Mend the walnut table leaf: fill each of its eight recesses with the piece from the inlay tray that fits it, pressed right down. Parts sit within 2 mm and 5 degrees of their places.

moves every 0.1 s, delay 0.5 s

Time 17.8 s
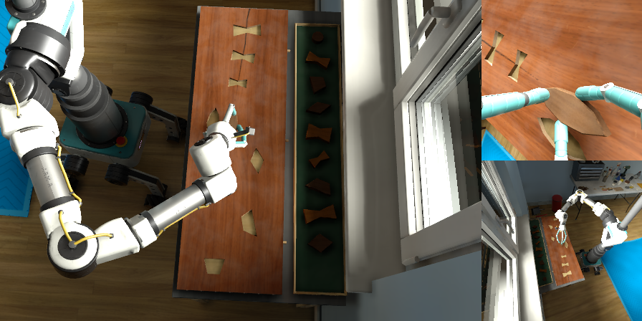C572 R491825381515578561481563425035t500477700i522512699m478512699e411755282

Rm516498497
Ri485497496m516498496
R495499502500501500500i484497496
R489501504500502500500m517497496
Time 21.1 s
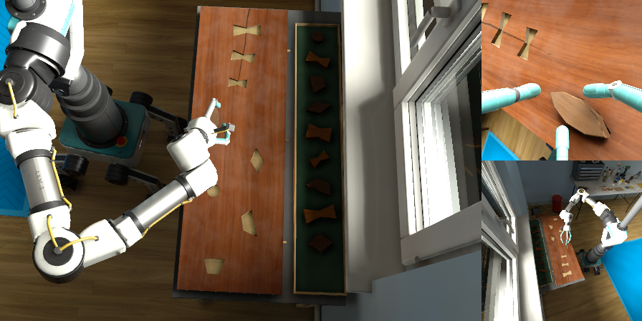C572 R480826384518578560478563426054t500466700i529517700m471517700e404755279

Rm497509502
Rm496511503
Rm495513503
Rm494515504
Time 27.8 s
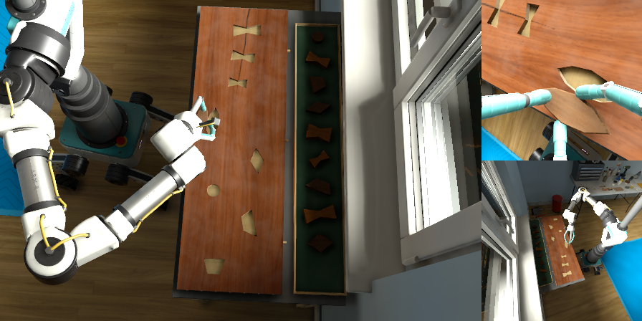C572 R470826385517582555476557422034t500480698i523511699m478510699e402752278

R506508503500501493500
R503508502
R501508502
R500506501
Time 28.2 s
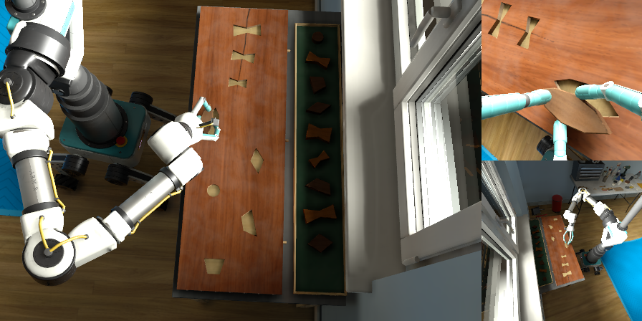C572 R474827386526579556482561423034t500480698i523511699m478510699e400753278

R499504501
R499502501t500497500i496500499m504500499
Rt500492501i501503500m498503500
R499501502t500490501i504505500m495506500
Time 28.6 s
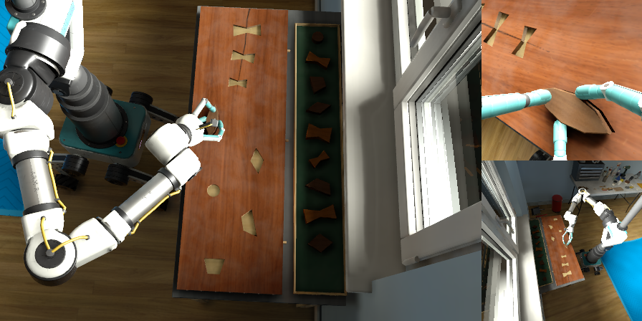C572 R477830386533576556485562423034t500480698i523511699m478510699e400754278

Rt500492501i504504500m494506500
Ri503503500m493507501
R499500501i501501500m493508502
R499500501499500500500m492509502
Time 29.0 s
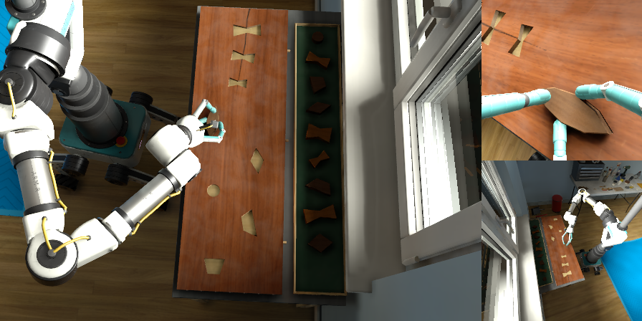C572 R477832386533576556485562423035t500478698i524511699m478510699e400755278

Rm491510503
Rm491511503
Rm490512503
R498496501t500498500i502501500m488513503
R498487501m487514503
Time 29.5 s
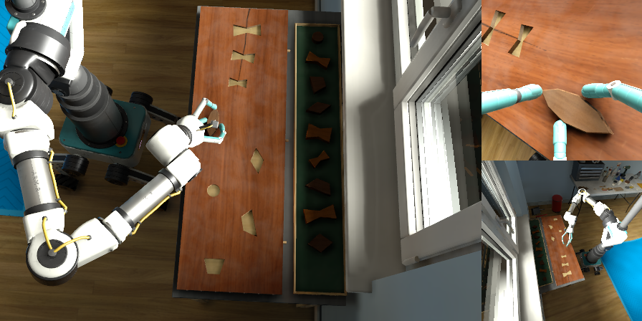C572 R477832386533576556485562423047t500468699i528516699m477511698e401755278

R499480501m486515502
R502479501e496493499
R507482500m498502500e499494500
R514489499m506493499e504495501
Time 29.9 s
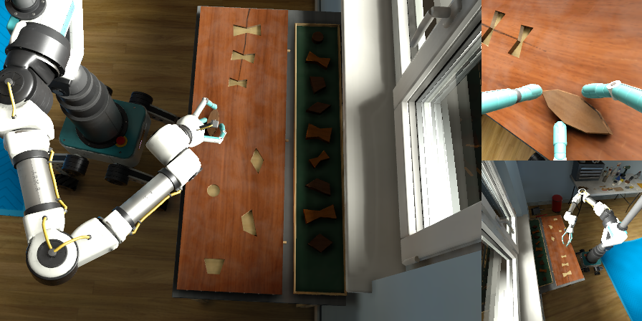C572 R478832386533576555485562423048t500468699i528516699m476512698e401755278

R517496498m508491499
R517503498
R512509499m503497500
R507514500
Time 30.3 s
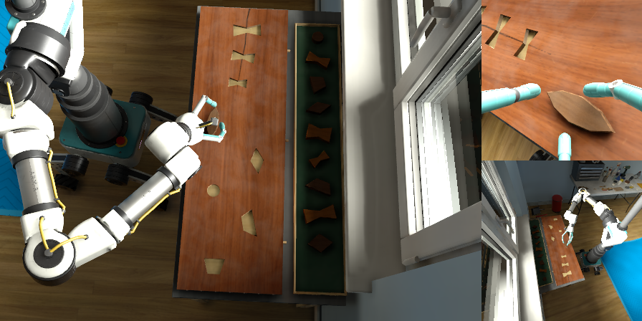C572 R478827386533577555485562423063t500466699i529517699m462526701e400754278

R502513501
R500509501
hold
Rm498505501
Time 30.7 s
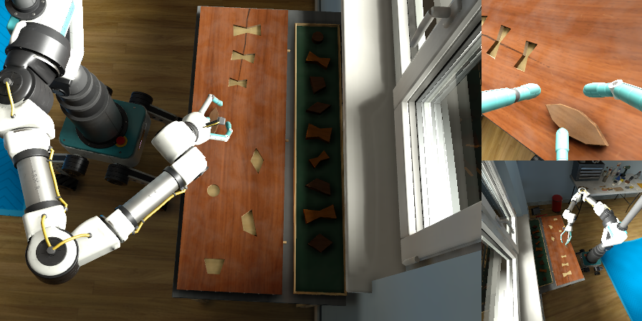C572 R483825385533577555485562423056t500466699i530517699m469518700e403752279

Rm497507501
Rm497508502
R500500502m498507502
R500495502t500501500i499499500
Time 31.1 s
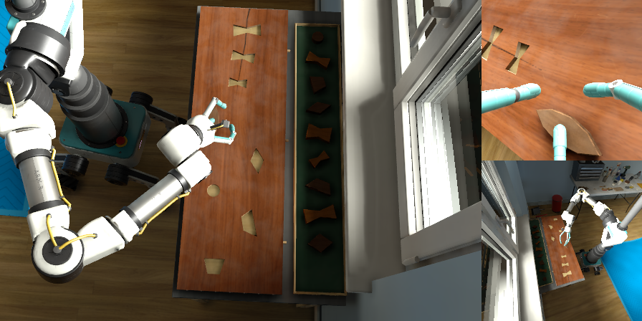C572 R484829385533577555485562423053t500466699i530517699m472514699e404754279

R501488502m497508502
R504481502500502500500m497508502
R511475503501504500500m498506501
R525478506501508501500m500499500
R540485509501512503500m501497499e530487513
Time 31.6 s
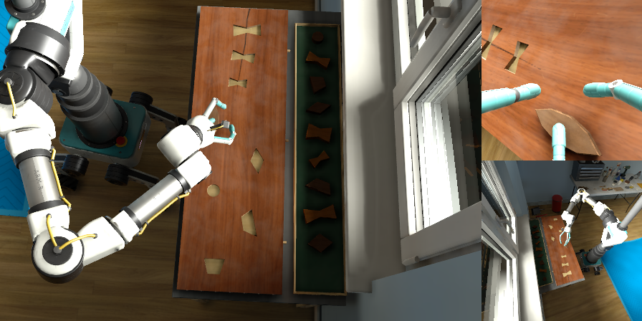C572 R484829385533577555485562423052t500466699i530517699m473512698e404754279

R557493512502516504500m501496499e543488520
R568497514503518505500e551489526
R574499515503520505500
R577500515503521505500
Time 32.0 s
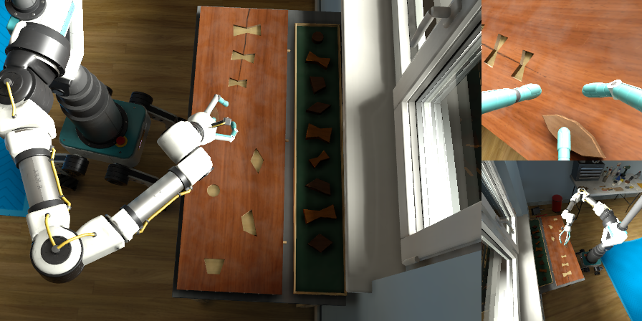C572 R487823385534576555483562424055t500467699i529516699m470521700e404752279

R578500515503521504500
R577501515503521503500
R575506515503520503500e546501543
R571510514503518503500e543506544
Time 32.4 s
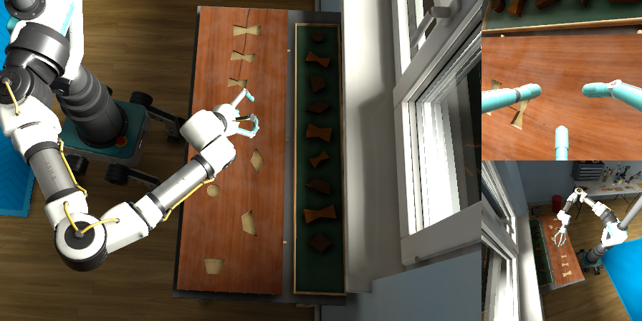C572 R506821388539577550467563430053t500467699i529516699m471517699e417748285

R559512512503514502500
R545512509502509501500
R528510505
R515505503500502499500
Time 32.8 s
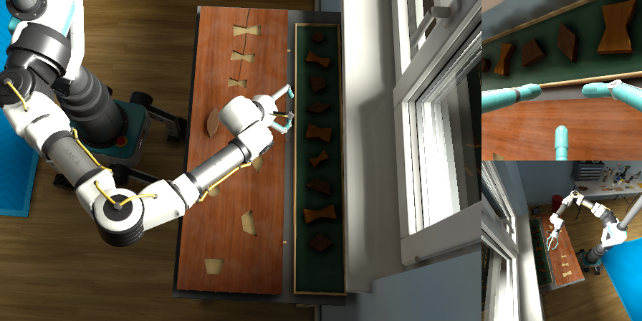C572 R532822392545578543448563442053t500467699i529516699m471517699e435747297

hold
hold
hold
hold
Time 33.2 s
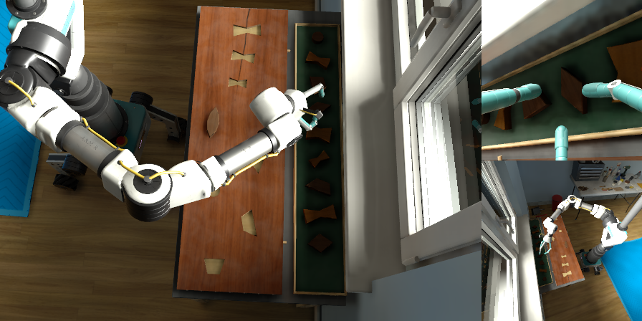C572 R552826395549578539438562452053t500467699i529516699m471517699e448749311

hold
hold
R499499500
hold
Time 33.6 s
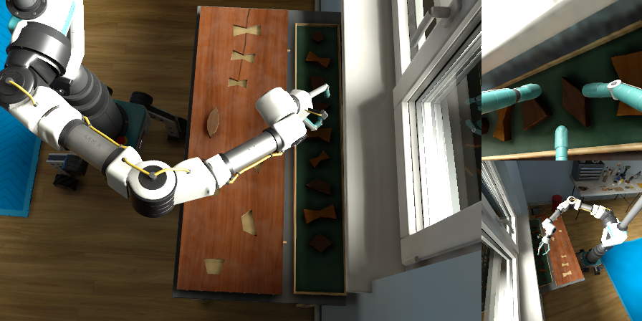C572 R555827396550578538438563453053t500467699i529516699m471517699e450751313

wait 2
R500502502
R502505504
R505511506500499500500
R508515508
R508518509
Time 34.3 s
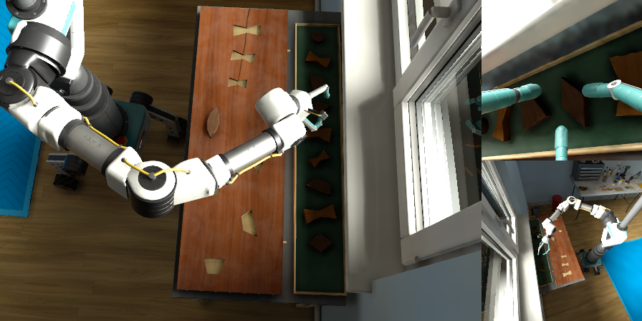C572 R554827395550578538438563453053t500467699i529516699m471517699e450751313

R507518508
R505513506
R502508503
hold
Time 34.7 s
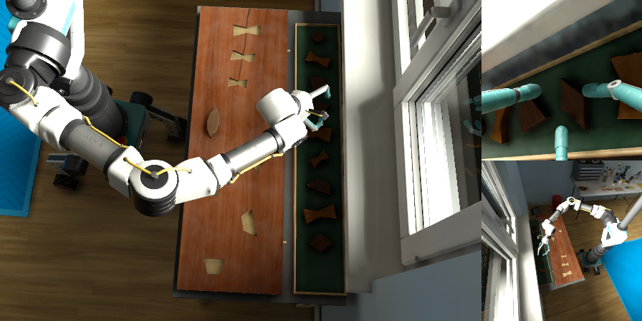C572 R556829396549578539438563453053t500467699i529516699m471517699e451752314

hold
hold
R499497501
R498494501
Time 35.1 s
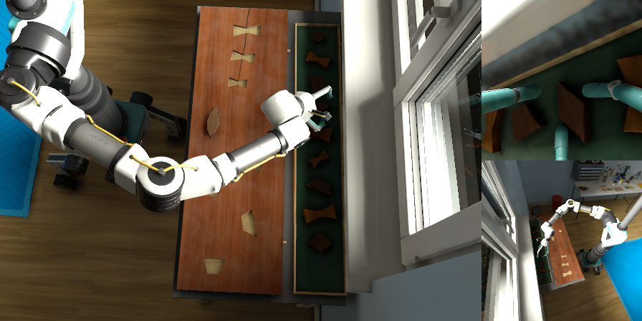C572 R558835398549578539438563452053t500467699i529516699m471517699e453756317

R496485499
R493476496
R489466492
R484461490
R483460488
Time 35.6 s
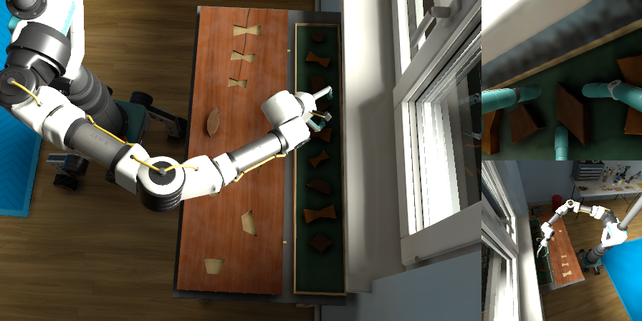C572 R558836398549578539439563452053t500467699i529516699m471517699e453757318

R484465490e486481484
R488474493500499500500
R492484496
hold
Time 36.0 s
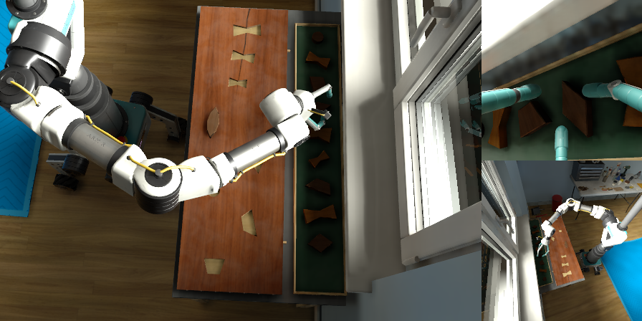C572 R557830397550578539439563452053t500467699i529516699m471517699e452753315

hold
hold
hold
R500501501
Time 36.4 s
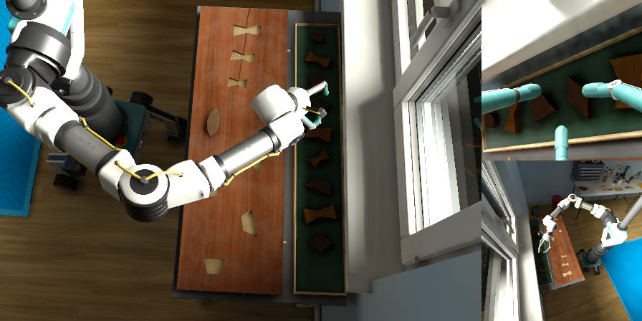C572 R552818393550577539439563453053t500467699i529516699m471517699e447746310

R501504502
R504511505
R506517507499501500500
R507523508
R506524508
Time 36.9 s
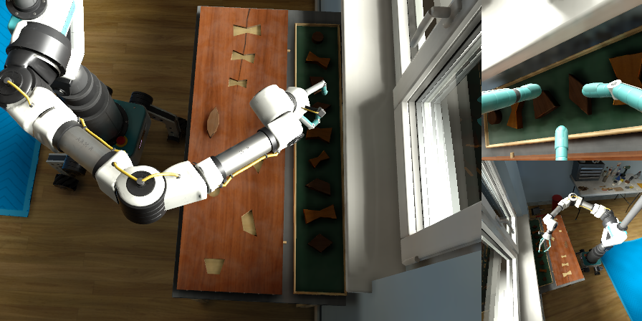C572 R551816393549578539439563452053t500467699i529516699m471517699e446745309

R504519505
R503511504
hold
R500501502
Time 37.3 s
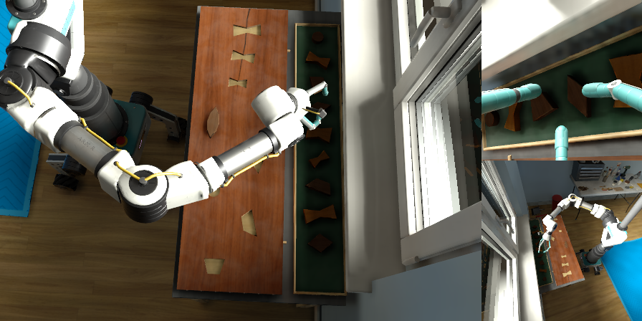C572 R552819394549578539439563452053t500467699i529516699m471517699e448747310

hold
hold
R500501502
R501505504500499500500
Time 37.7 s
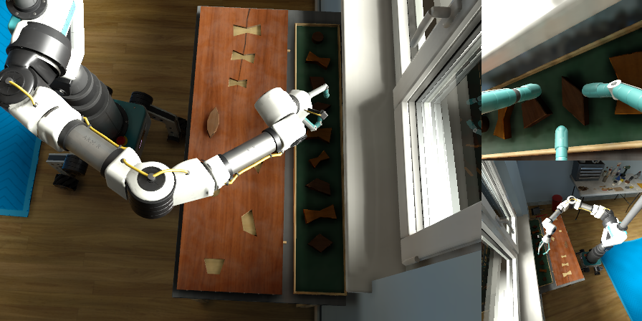C572 R554827395549578538438563452053t500467699i529516699m471517699e450750313

R504511506500497500500
R507516508
R508518508500497500500
R507518508
R504513506
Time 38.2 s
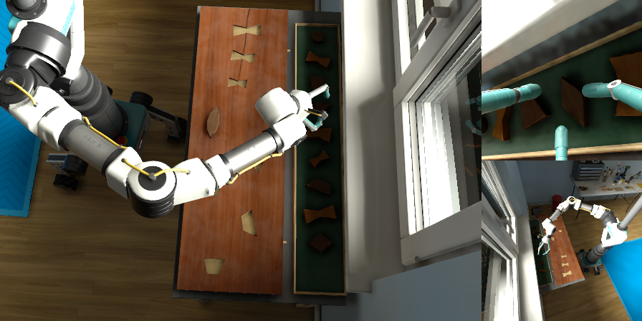C572 R554827395550578538439563452053t500467699i529516699m471517699e450751313

R502508504
hold
hold
hold
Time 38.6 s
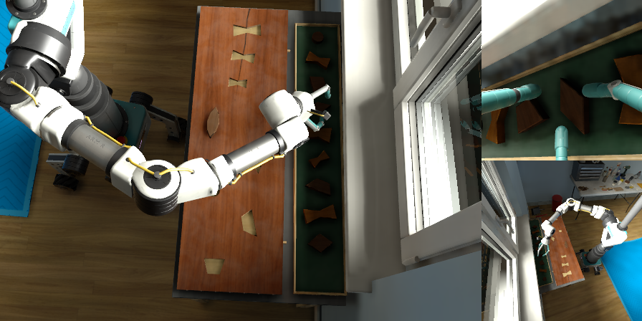C572 R556831397548578540440563451053t500467699i529516699m471517699e452755316

hold
R499497501
R498494500
R496485498
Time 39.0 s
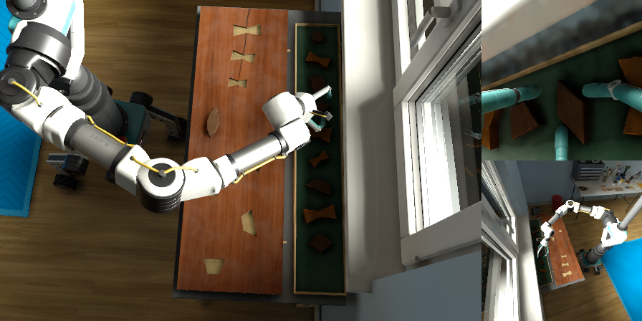C572 R558836399548578540440563450053t500467699i529516699m471517699e453758317

R493476496
R489466492
R485460489e487477483
R483460488
R484464489
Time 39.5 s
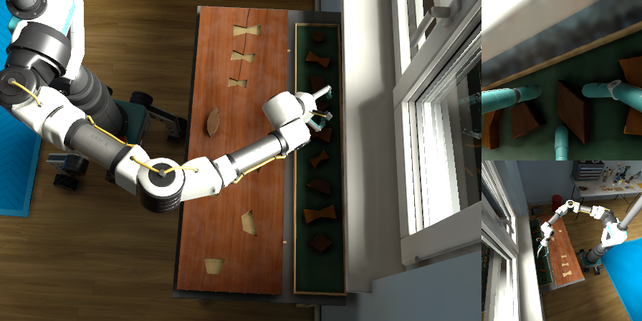C572 R558835399548578540440563450053t500467699i529516699m471517699e453758317

R488475493
R493484495
hold
R498496500
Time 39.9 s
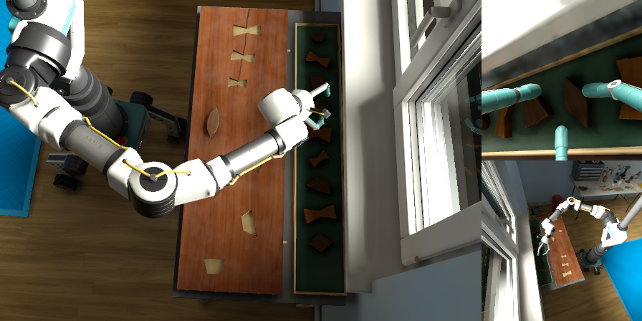C572 R555826396548578540440563450053t500467699i529516699m471517699e450752313

hold
hold
R500501502
R501504503500501500500
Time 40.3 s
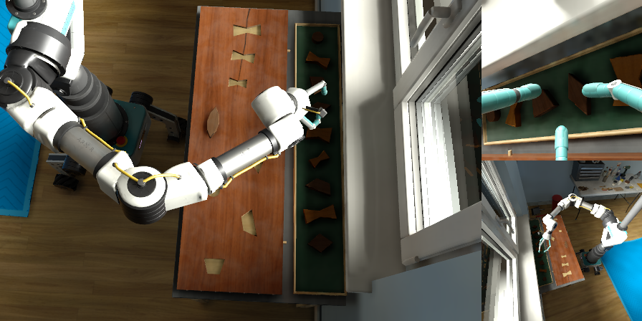C572 R551817393548578540440563450053t500467699i529516699m471517699e447746309

R503511505
R506518507500502500500
R507523508
R507524509500502499500
R505518507
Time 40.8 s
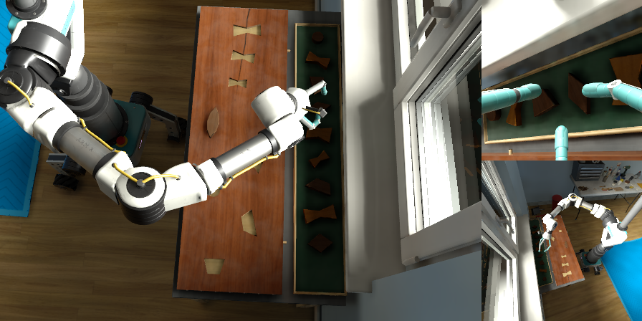C572 R551816393548578540440563450053t500467699i529516699m471517699e446746309

R502512504
R501505502
hold
hold
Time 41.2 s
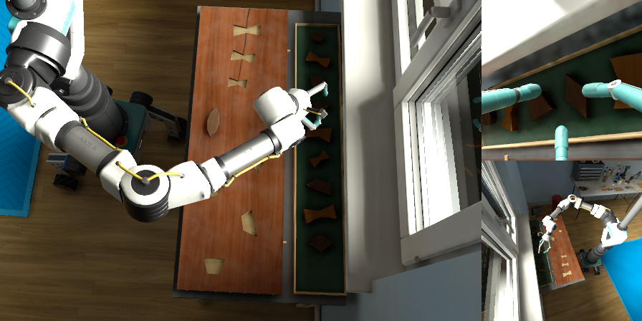C572 R552821394548578540439563451053t500467699i529516699m471517699e448749311

hold
R500501502
R502505504
R505511506
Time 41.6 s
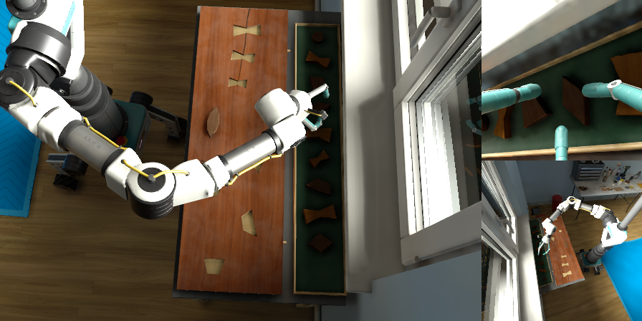C572 R554827395549577539439563452053t500467699i529516699m471517699e450751313

R508516508
R508518508
R507517507
R505513506
R502508503
